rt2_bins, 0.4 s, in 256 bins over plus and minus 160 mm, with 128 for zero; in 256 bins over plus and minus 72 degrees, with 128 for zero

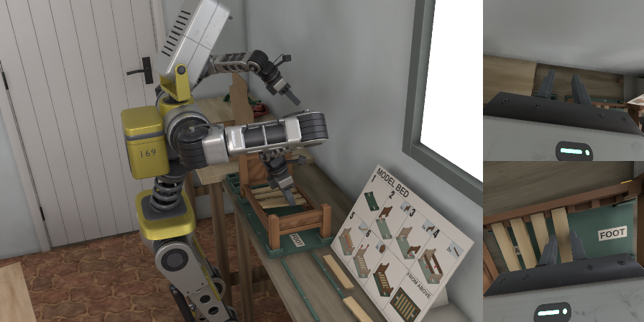R 372 -44 71, 31 1 -95, 1 -100 -1, 25. L 501 229 316, 64 -5 -77, -9 -100 0, 33. Base. Camera -134 -1393 933, 22 87 -44, 96 -28 -6

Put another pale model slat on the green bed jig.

0 127 128 121 128 119 128 255 128 128 128 128 128 128 179 128 128 128
